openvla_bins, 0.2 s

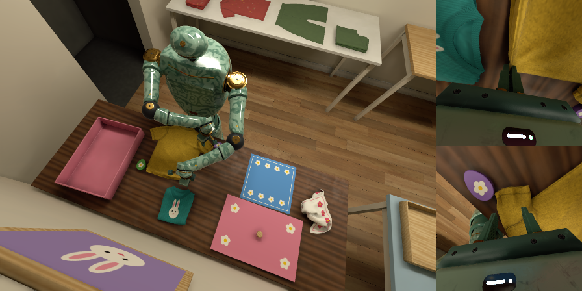R -74 -26 1175, -5 42 90, -67 65 -35, 51. L -176 204 1109, -4 42 91, 28 -87 42, 4. Base. Camera 1124, 5 -42 -90

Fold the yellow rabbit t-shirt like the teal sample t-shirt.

136 130 138 128 128 129 118 128 128 128 128 128 128 6 128 128 128
